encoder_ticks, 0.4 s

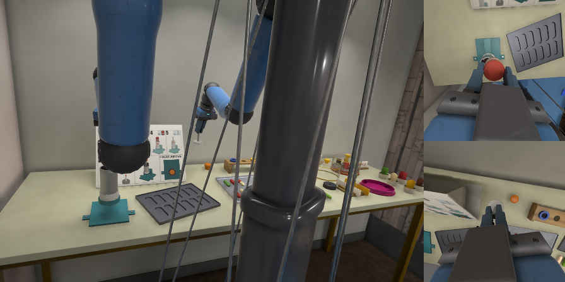R joints 28 22 84 8 -86 -21, 607 -457 1007, 34 -4 -94, -11 -99 0, 9. L joints -20 4 116 5 -104 -18, 481 53 1044, 21 -18 -96, -64 -77 0, 44. Torso joints 830. Base. Camera -295 436 1298, 65 -72 -26, -72 -68 9
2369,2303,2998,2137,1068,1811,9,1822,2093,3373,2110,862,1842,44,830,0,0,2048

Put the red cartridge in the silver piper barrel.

2370,2301,3003,2137,1066,1810,6,1843,2077,3381,2111,868,1838,40,830,0,1,2048
